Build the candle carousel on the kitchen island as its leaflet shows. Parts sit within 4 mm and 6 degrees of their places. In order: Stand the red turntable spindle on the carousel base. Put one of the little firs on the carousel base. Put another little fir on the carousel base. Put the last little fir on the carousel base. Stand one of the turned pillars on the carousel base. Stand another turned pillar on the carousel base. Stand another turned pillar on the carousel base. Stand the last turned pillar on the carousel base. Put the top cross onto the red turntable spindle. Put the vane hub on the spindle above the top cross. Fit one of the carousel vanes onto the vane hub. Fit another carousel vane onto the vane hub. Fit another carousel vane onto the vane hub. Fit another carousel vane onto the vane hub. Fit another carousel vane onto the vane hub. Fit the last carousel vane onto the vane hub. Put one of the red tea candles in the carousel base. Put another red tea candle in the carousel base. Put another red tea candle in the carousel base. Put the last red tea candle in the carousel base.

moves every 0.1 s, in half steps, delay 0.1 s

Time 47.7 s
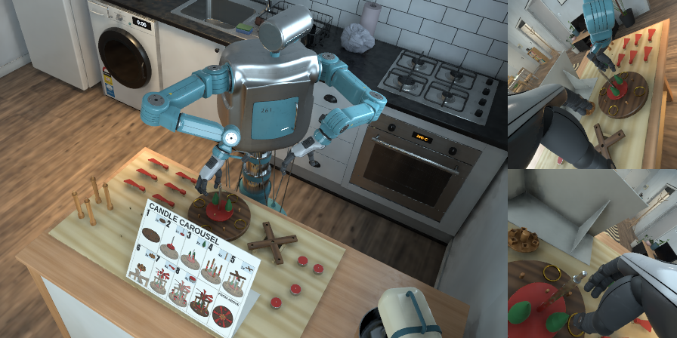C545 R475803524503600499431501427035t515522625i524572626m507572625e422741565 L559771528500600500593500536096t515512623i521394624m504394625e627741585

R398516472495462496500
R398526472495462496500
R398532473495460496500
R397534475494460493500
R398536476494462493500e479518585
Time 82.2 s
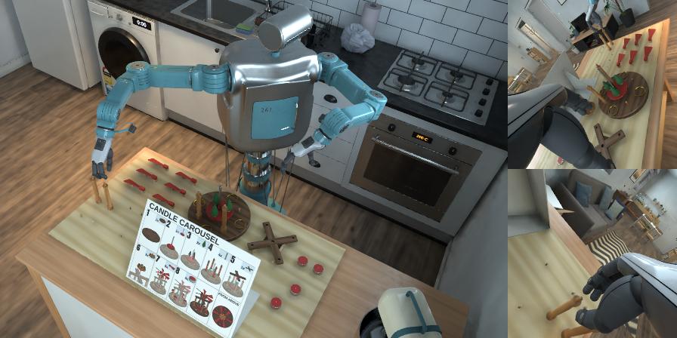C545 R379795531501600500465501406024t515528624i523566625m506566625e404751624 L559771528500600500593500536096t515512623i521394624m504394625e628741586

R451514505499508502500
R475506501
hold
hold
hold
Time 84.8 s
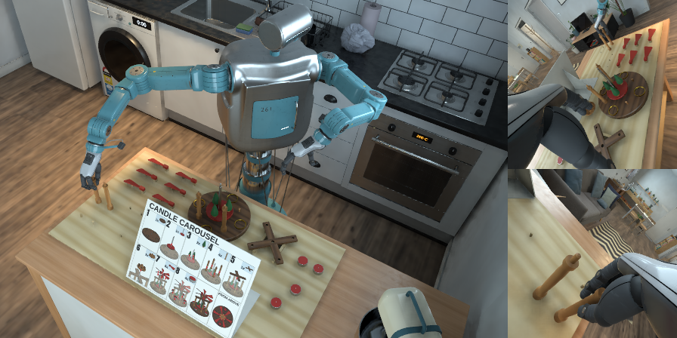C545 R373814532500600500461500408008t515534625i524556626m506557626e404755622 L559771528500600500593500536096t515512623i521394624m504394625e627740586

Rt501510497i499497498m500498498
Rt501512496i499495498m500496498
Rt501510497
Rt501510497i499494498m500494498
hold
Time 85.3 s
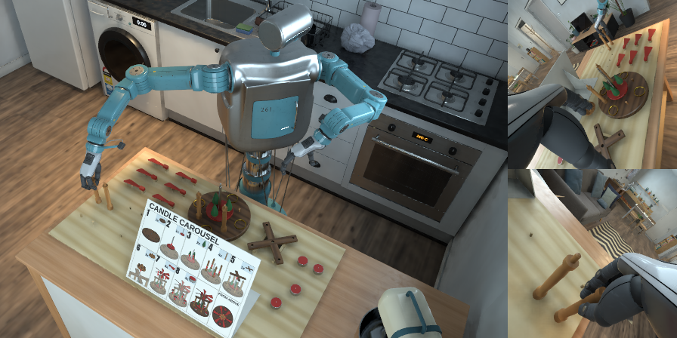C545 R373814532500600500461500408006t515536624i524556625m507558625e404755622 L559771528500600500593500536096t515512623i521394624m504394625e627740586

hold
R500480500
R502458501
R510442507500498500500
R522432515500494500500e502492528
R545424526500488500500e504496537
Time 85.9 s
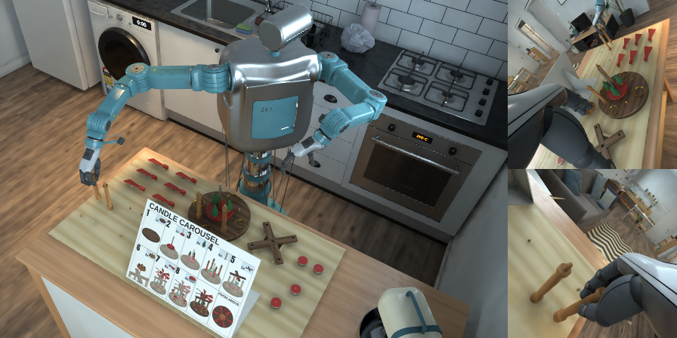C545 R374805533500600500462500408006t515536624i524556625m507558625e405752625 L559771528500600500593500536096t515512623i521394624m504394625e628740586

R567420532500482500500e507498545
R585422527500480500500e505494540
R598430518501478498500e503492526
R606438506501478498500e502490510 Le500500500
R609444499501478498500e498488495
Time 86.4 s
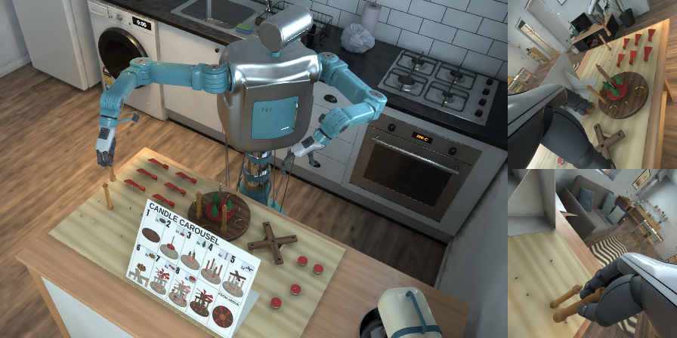C545 R394785539499600499478499403006t515536624i524556625m507558625e406751634 L559770528500600500593500536096t515512623i521394624m504394625e627740586

R614448494501478498500e496490485
R615450491501478498500e493486468
R617458487501478498500e491492458
R617458483501480498500e490486447
R617460483501480498500e491484436
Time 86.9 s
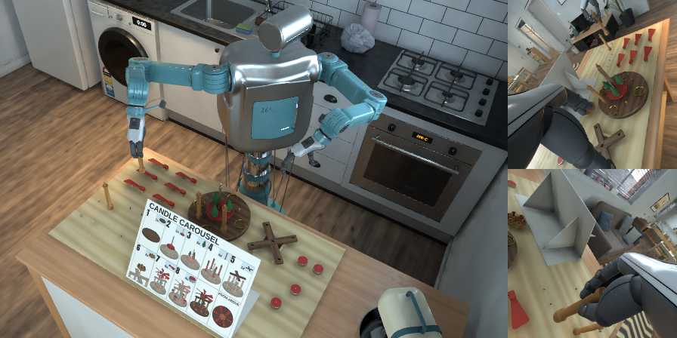C545 R427771537499600499499499400006t515536624i524556625m507558625e404748626 L559771528500600500593500536096t515512623i521394624m504394625e627740586

R617464483501478498500e494484424
R618466481501478498500e497488414
R618468481501478498500
R619470483500480500500
R620476484500480500500
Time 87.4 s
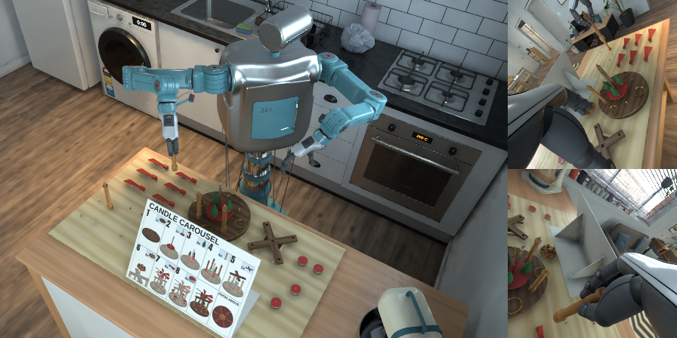C545 R455763533499600500516500401006t515536624i524556625m507557625e405743602 L559771528500600500593500536096t515512623i521394624m504394625e627740586

R621480482500480500500
R621486482501478498500
R620498484499478497500
R619514488498478499500
R611538491500478500500e552494418
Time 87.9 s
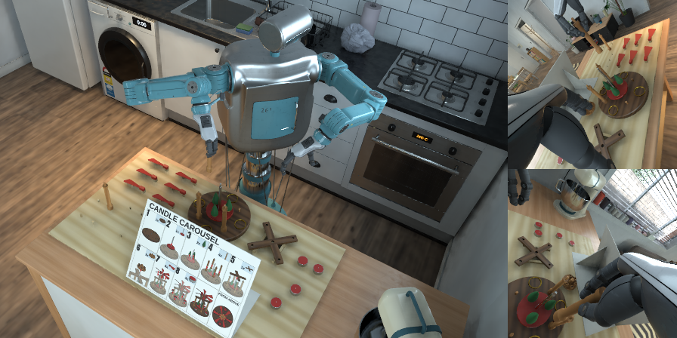C545 R487760529500600500534500406006t515536624i524556625m507557625e416739573 L559771528500600500593500536096t515512623i521394624m504394625e627741586

R602560491501478498500e544502439
R579584491499480497500
R556604494498480499500
R532612493500480500500
R519610493501480498500
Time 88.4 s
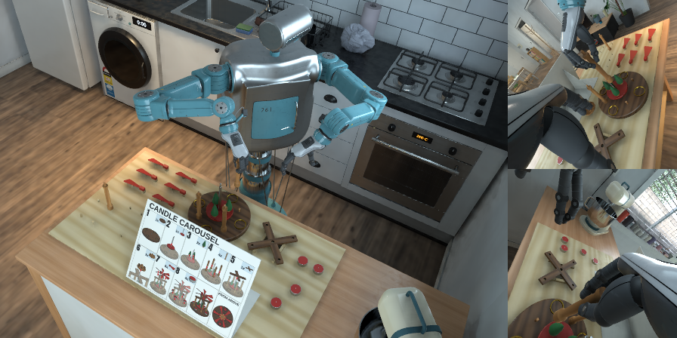C545 R509780527499600500552500414006t515536624i524556625m507557625e425744562 L559771528500600500593500536096t515512623i521394624m504394625e627740586

R507596494499484497500
R500580496498490499500
R497562496
R499544497500498500500
R498524499
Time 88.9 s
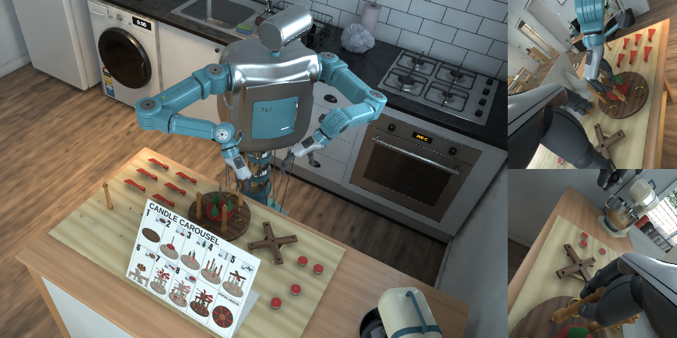C545 R510801525500600500560500420006t515536624i524556625m507557625e425751563 L559771528500600500593500536096t515512623i521394624m504394625e628740586

hold
hold
hold
hold
R500502500
R503506499
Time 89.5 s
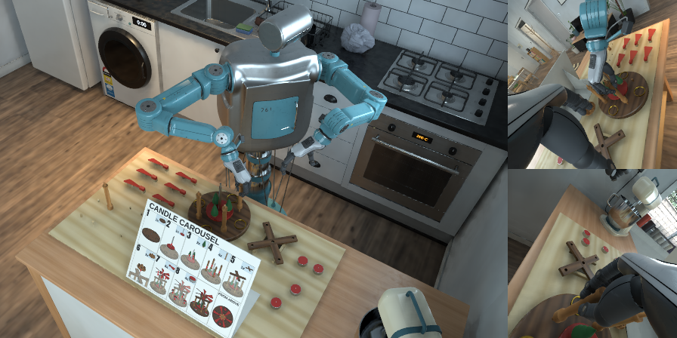C545 R510803525500600500560500420006t515536624i524556625m507557625e424751563 L559771528500600500593500536096t515512623i521394624m504394625e628740586

R503510499i499496499m499494497
R501512498
R500512500
R499512502
R500510504
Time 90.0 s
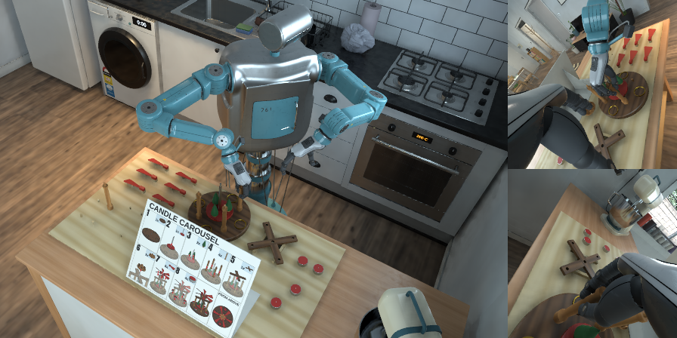C545 R510807525500600500560500420005t515536624i524556626m506557625e425753563 L559771528500600500593500536096t515512623i521394624m504394625e628740586

R498510504
R498510504
R499510502
R500510500
R500508500
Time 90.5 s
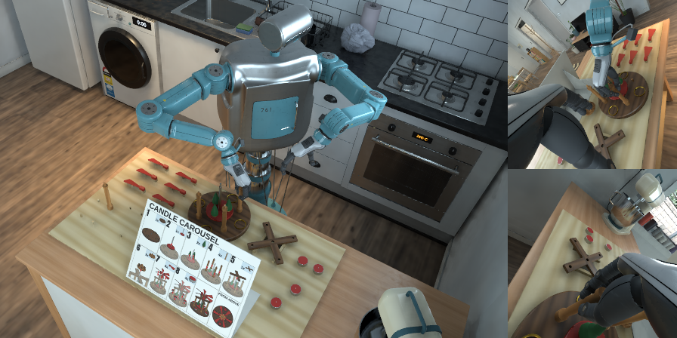C545 R510809526500600500560500420005t515536624i524556626m506557625e425754564 L559771528500600500593500536096t515512623i521394624m504394625e628740586

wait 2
R500502500
Rt500505499i499498499m500498499
Rt500499500i500501500m500501500
hold
Rt500498500i500502500m500502500
Rt500498500i500502500m500502500
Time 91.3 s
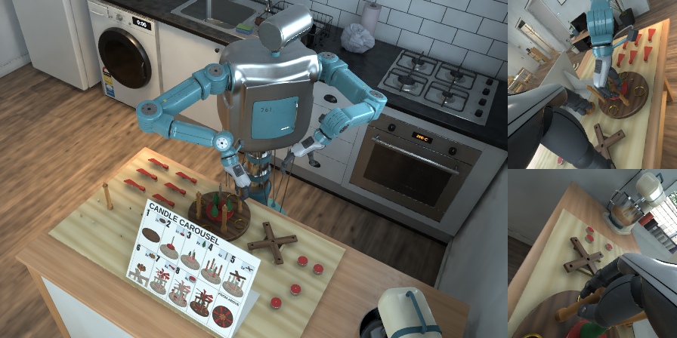C545 R510809526500600500560500420009t515534625i524557626m506559625e425754564 L559771528500600500593500536096t515512623i521394624m504394625e628740586

Rt500497500i500504500m500504500
Rt500493500i500509500m500507500
Rt500495500i500507500m500505500
hold
Rm500501500
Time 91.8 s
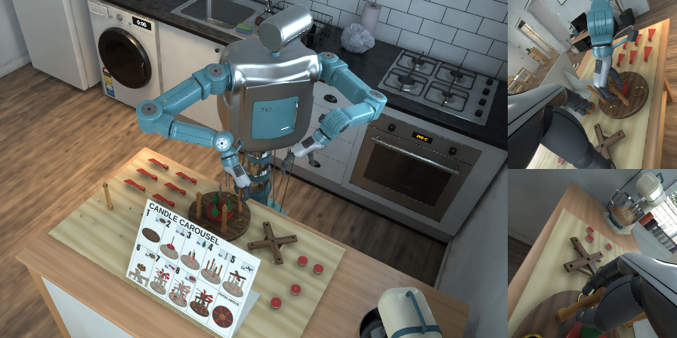C545 R510810526500600500560500420023t515528625i524566626m506566625e425754564 L559771528500600500593500536096t515512623i521394624m504394625e628740586

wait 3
R500480500
R500460500
R500442500
R498434499
R490430498500504500500
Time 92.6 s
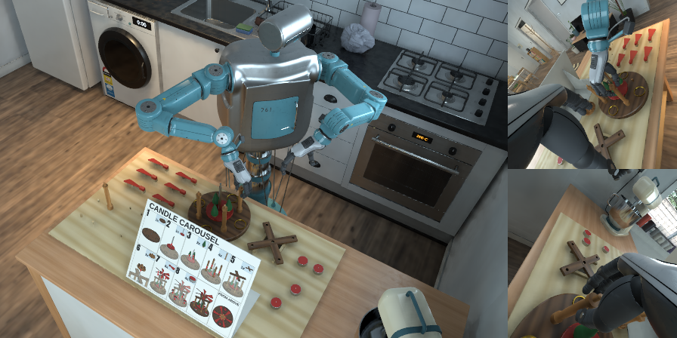C545 R510799526500600500560500420023t515528625i524566626m506566625e424750564 L559771528500600500593500536096t515512623i521394624m504394625e628740586

R476432495500508500500
R449432491500518500500
R422434487500528500500
R402444487500534500500
R391456486500534500500
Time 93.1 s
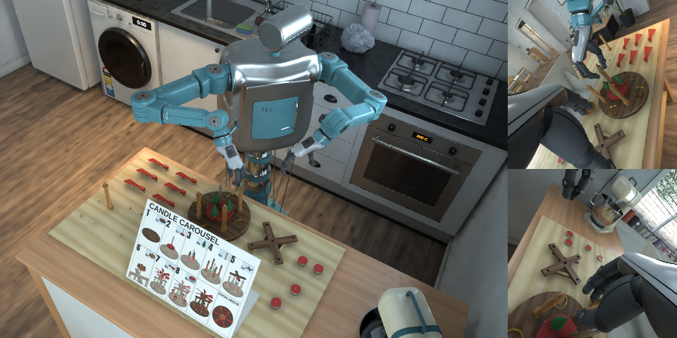C545 R498783524500600499547499412023t515528625i524566626m506566625e416744573 L559771528500600500593500536096t515512623i521394624m504394625e628740586

R386472488500534500500
R383488491502534501500
R381500494502536501500
R379510498500536500500e470500581
R380516501499534502500e477504580
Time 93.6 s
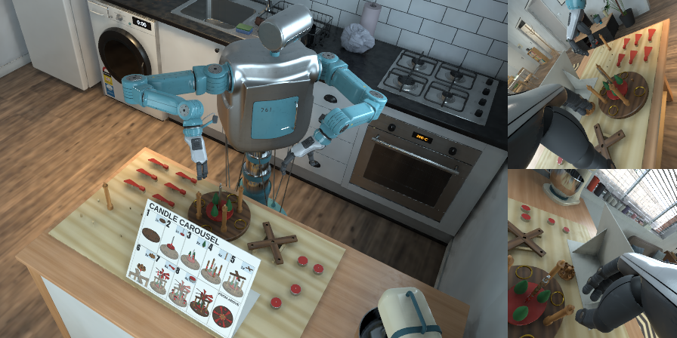C545 R467778521501600500517500401023t515528625i524566626m506566625e406742594 L559771528500600500593500536096t515512623i521394624m504394625e628740586

R382520501500534500500e485500573
R383524504502534501500e488498567
R383526504499534502500e492498563
R382524506499534502500e496496556
R381526508502534501500e497498547
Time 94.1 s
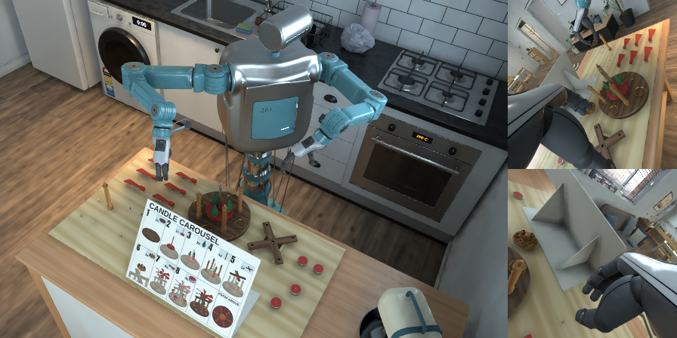C545 R436784522500600500486500401023t515528625i524566626m506566625e404741612 L559771528500600500593500536096t515512623i521394624m504394625e628741586

R382524506500534500500e500502533
R382524506499534502500
R384526507499536502500
R386528506499534502500
R396530504500532500500e500502504
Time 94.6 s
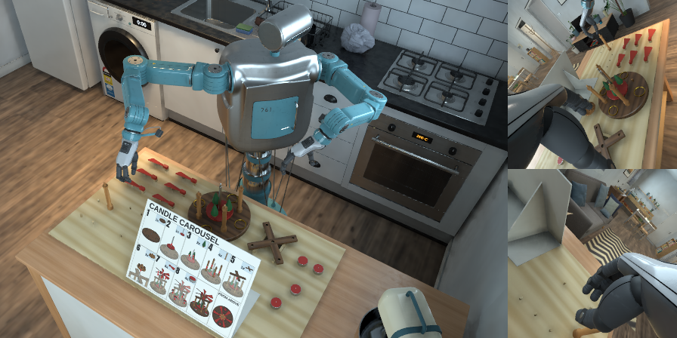C545 R405791524501600500456500410023t515528625i524566626m506566625e403741618 L559771528500600500593500536096t515512623i521394624m504394625e628740586

R407530504500528500500e500506496
R432524503499520502500e500506496
R455516501499514502500
R480506499
hold
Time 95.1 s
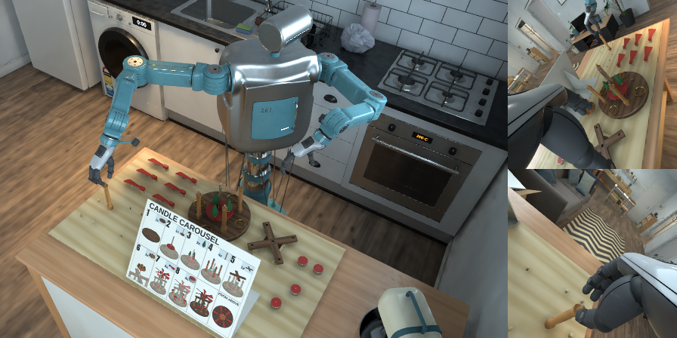C545 R386797524501600499439500421023t515528625i524566626m506566625e403742617 L559771528500600500593500536096t515512623i521394624m504394625e628741586

hold
R499518502502502501500
R499536502
R500548500501500503500
R500552500
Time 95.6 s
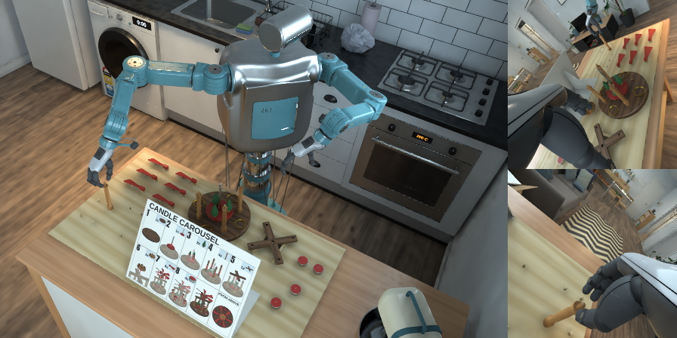C545 R386802525500600500438500421023t515528625i524566626m506566625e403742616 L559771528500600500593500536096t515512623i521394624m504394625e628741586

R499550502
R499544502
R500534500e500510496
R501526498
R500514500
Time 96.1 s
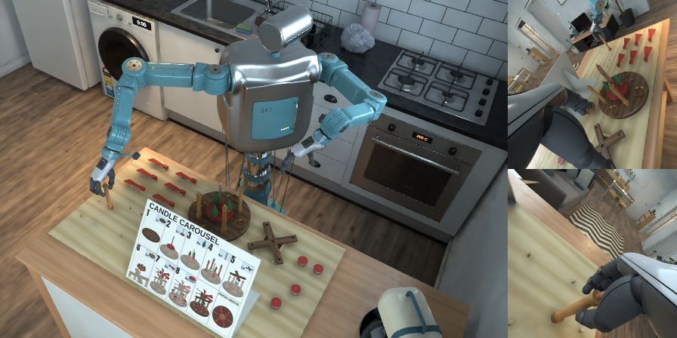C545 R385814525499600500439500421023t515528625i524566626m506566625e403743614 L559771528500600500593500536096t515512623i521394624m504394625e627741586

hold
hold
hold
Rt500504500i500496500m500498500
Rt500506500i500494500m500496500
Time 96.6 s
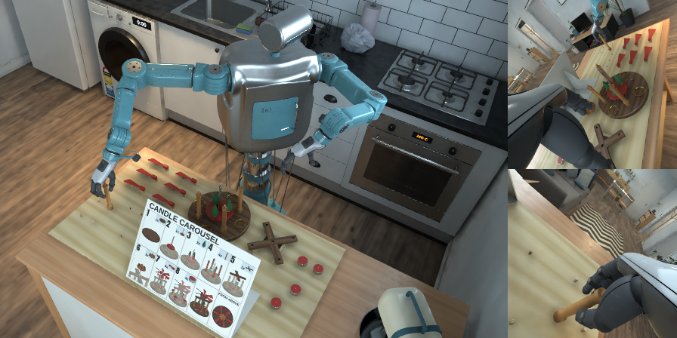C545 R385814525499600500439500421022t515528625i524565626m506565625e403743614 L559771528500600500593500536096t515512623i521394624m504394625e628741586

Rt500506500i500494500m500496500
Rt500505500i500493500m500495500
Rt500505500i500494500m500495500
Rt500505499i500493499m500495500
Rt500501499i499493499m500495500
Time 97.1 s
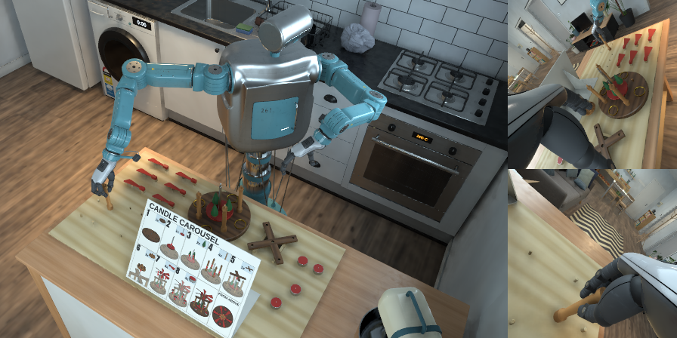C545 R385814525499600500439500421008t515535625i525556626m506559625e403743614 L559771528500600500593500536096t515512623i521394624m504394625e628741586

Rt500504498i499497499m500499499
Rt501509497i499497498m500498498
Rt502514496i499497498m500498498
Rt502511497
Rt501507498i499497499
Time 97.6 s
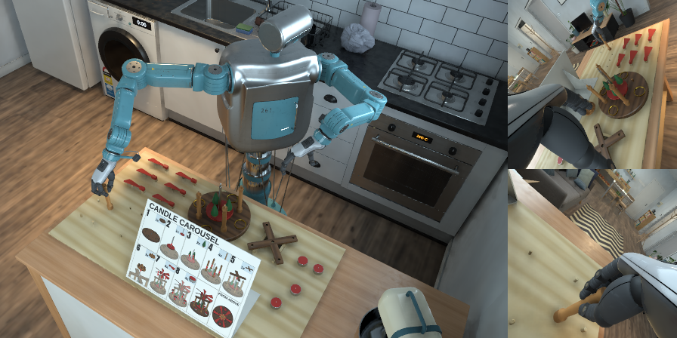C545 R385814525499600500439500421005t515537624i524555625m506559625e403743614 L559771528500600500593500536096t515512623i521394624m504394625e628741586

R501488498
R501470498
R510454502500496500500
R527444504500488500500
R556446509501474498500
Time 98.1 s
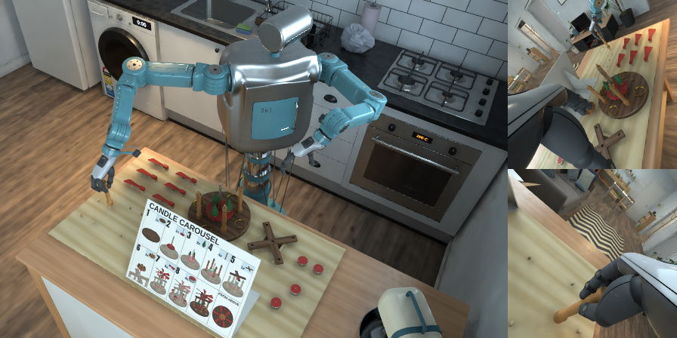C545 R388806525499600500442500419005t515537624i524555625m506559625e403742617 L559771528500600500593500536096t515512623i521394624m504394625e627741586

R587456513501460498500e502494534
R608468516500450500500t501507498m500496498e502500534
R618478518498446499500t501508498i498496499m500495498e503500526
R621486520501444498500t501509497i498495498e502498519
R623490521501444498500e501498512
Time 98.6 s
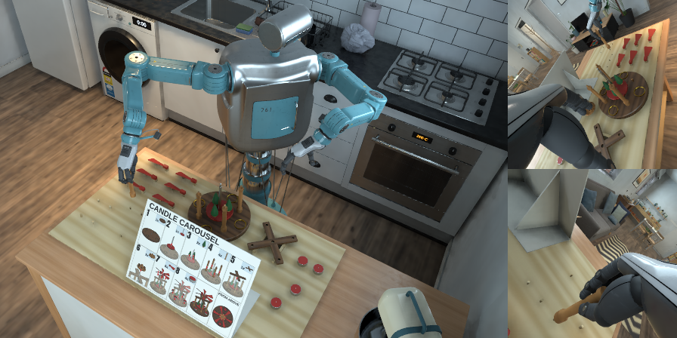C545 R418797530499600500486500401005t515537624i524555625m506559625e404741624 L559771528500600500593500536096t515512623i521394624m504394625e627741586

R625488517501444498500e500498496
R623490516501446498500e498500486
R624490515501446498500e497502474
R625490513499444497500e497502465
R624492515501444498500e497506450
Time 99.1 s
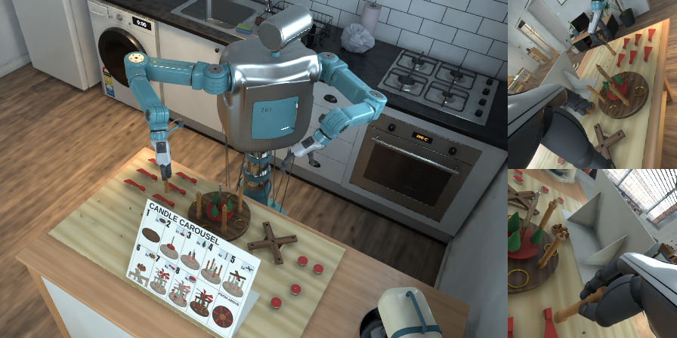C545 R447795534499600499530499405005t515537624i524555625m506559625e404741620 L559771528500600500593500536096t515512623i521394624m504394625e627741586

R624496515501446498500
R622500514501446498500t501508498i499496499
R618508517501448498500t501509498
R606516515501452498500t501508498
R585524512501460498500
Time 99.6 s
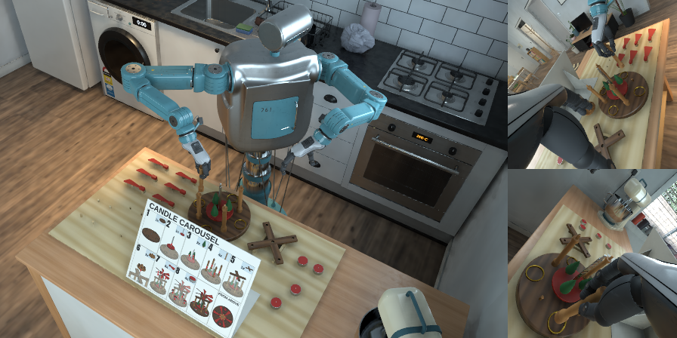C545 R478796538500600500571500429005t515537624i524555626m506559625e405742600 L559771528500600500593500536096t515512623i521394624m504394625e627740586

R557532510501472498500
R529536505
R510530502
hold
hold
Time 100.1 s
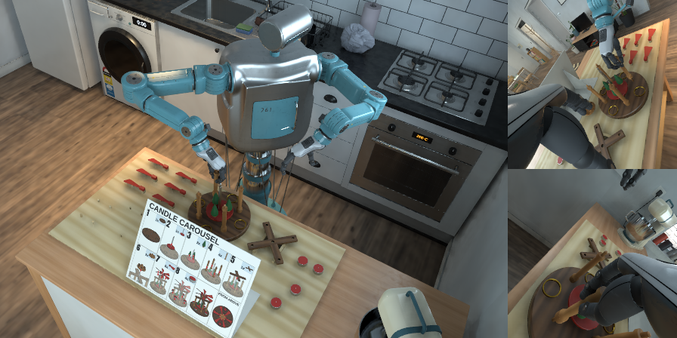C545 R486803539501600500579500439005t515537624i524555626m506559625e407743593 L559771528500600500593500536096t515512623i521394624m504394625e627740586

hold
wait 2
R500504500
R500510500
R500512500
R500512500
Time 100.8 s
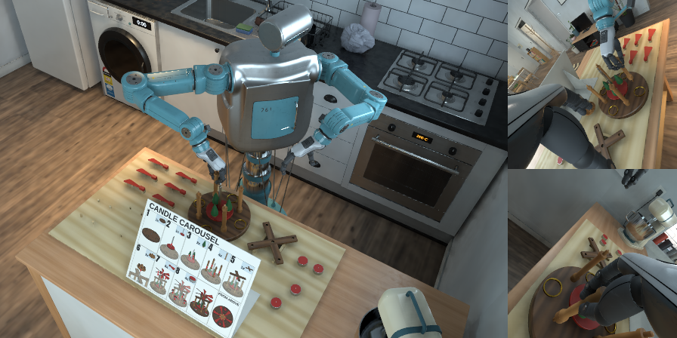C545 R486804539501600500579500438005t515537624i524555626m506559625e407744592 L559771528500600500593500536096t515512623i521394624m504394625e628740586

R500512500
R499512502
R498512504
R498510504
R499510502
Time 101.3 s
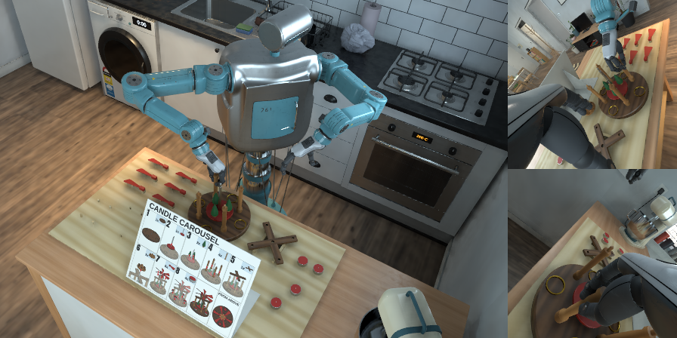C545 R486808540501600500579500438005t515537624i524555626m506559625e407744592 L559771528500600500593500536096t515512623i521394624m504394625e628740586

R499510502
R499512502
R500510500
hold
Rm500494497
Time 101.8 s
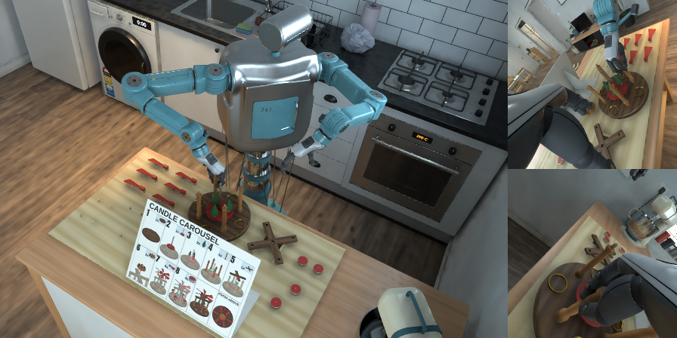C545 R486809540501600500579499438005t515537624i524555626m506559625e407744592 L559771528500600500593500536096t515512623i521394624m504394625e628740586

Rt500509497
hold
Rt500507498i499497499m499495498
Rt500503499i500499499m500498499
Rt500499500i500501500m500501500
Rt500499500
Rt500498500i500502500m500502500
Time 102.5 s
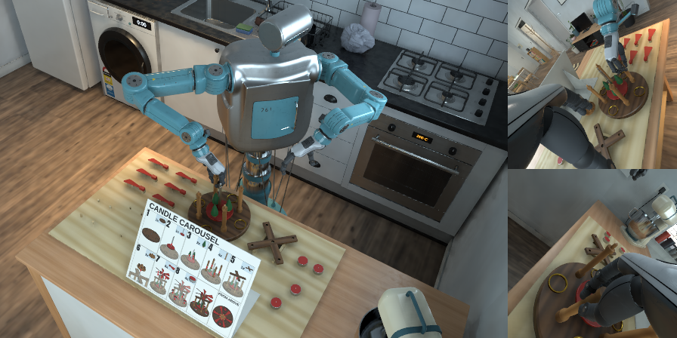C545 R486810540501600500579500438008t515535625i524556626m506560625e407744592 L559771528500600500593500536096t515512623i521394624m504394625e628740586

Rt500498500i500503500m500503500
Rt500495500i500507500m500506500
Rt500493500i500509500m500507500
Rm500504501
Rm500500501
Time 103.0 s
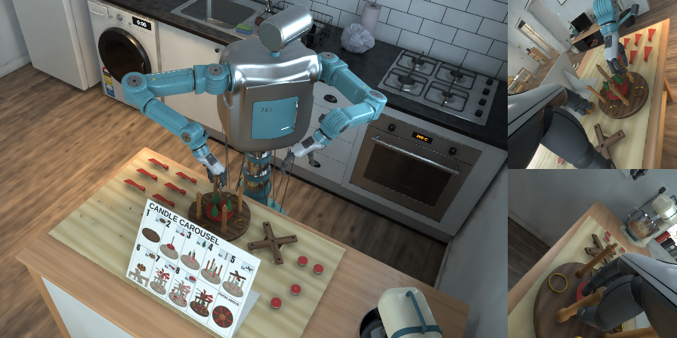C545 R486810540501600500579500438022t515529625i524565625m506567625e407744592 L559771528500600500593500536096t515512623i521394624m504394625e628740586

Ri500501500
Rm500499500
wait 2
R499480502
R499458502
R500442500
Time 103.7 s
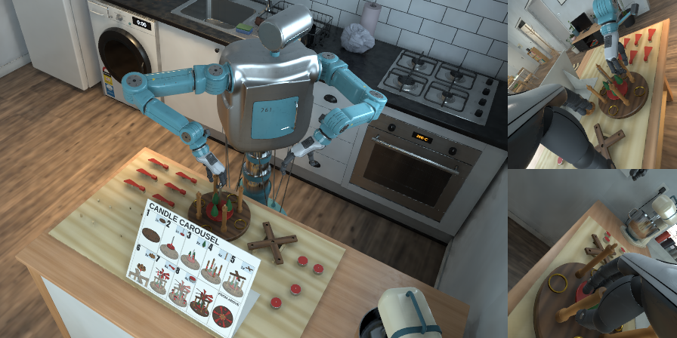C545 R486807540501600500579500438024t515527624i524566625m506566626e407743593 L559771528500600500593500536096t515512623i521394624m504394625e628740586

R499434497
R501430494500506500500
R503430488500514500500
R508434479500526500500
R510436474500536500500
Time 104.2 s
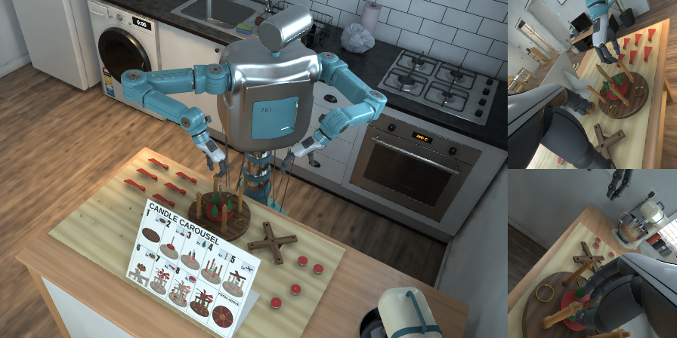C545 R486789538501600500574499433024t515527624i524566625m506566626e407742592 L559771528500600500593500536096t515512623i521394624m504394625e628740586

R511436472499540502500
R515434474499540502500
R517436477500540500500
R516440481500538500500
R514450485500534500500e529484448 Le502500501
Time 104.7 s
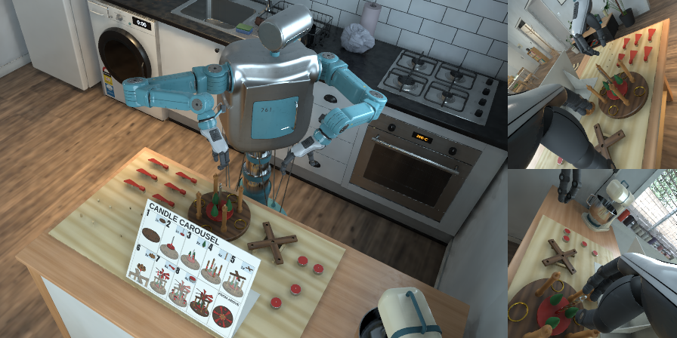C545 R490772532500600500546500411024t515527624i524566625m506566626e413741579 L559771528500600500593500536096t515512623i521394624m504394625e627740586

R512460488500526500500
R507478494499514502500
R503494499
R500500500500500500500
hold
